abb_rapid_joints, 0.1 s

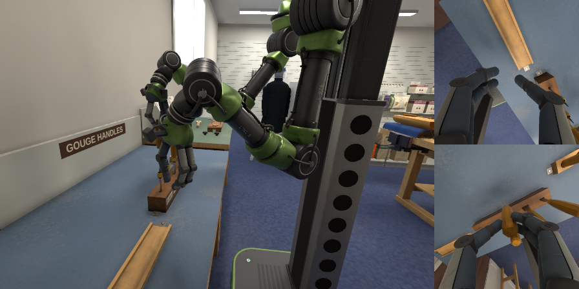R joints -25 30 101 24 -99 146, 572 44 1034, 2 -5 -100, -38 -92 4, 13, tips 0 -13 144, 12 15 146, -12 18 146. L joints 33 -2 132 36 -104 128, 411 369 968, 5 7 -100, 83 -56 0, 27, tips 0 23 146, 12 -21 147, -12 -21 147. Torso joints 634. Base. Camera 272 802 1185, 8 -96 -28, -99 -10 4
T_ROB_R: MoveAbsJ [-24.6,29.6,100.7,23.5,-98.8,146.4], vmax, fine, tool0;
T_ROB_R: g_MoveTo 13.0;
T_ROB_R: Set_thumb [0.0,-13.4,143.8];
T_ROB_R: Set_index [11.5,15.4,146.3];
T_ROB_R: Set_middle [-11.5,17.8,146.1];
T_ROB_L: MoveAbsJ [33.3,-2.3,132.4,35.8,-104.5,128.1], vmax, fine, tool0;
T_ROB_L: g_MoveTo 26.8;
T_ROB_L: Set_thumb [0.0,22.6,145.6];
T_ROB_L: Set_index [11.5,-21.1,146.6];
T_ROB_L: Set_middle [-11.5,-21.3,146.8];
Set_torso [633.9];
Set_base [0.0,0.0,0.0];

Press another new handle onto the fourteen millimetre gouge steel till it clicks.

T_ROB_R: MoveAbsJ [-31.9,30.4,100.7,20.4,-98.3,152.8], vmax, fine, tool0;
T_ROB_R: g_MoveTo 0.0;
T_ROB_R: Set_thumb [0.0,12.3,130.0];
T_ROB_R: Set_index [11.5,-9.5,134.4];
T_ROB_R: Set_middle [-11.5,-6.1,135.1];
T_ROB_L: g_MoveTo 27.1;
T_ROB_L: Set_thumb [0.0,22.7,145.6];
T_ROB_L: Set_index [11.5,-21.7,146.6];
T_ROB_L: Set_middle [-11.5,-21.8,146.7];
Set_base [0.0,-0.2,0.0];
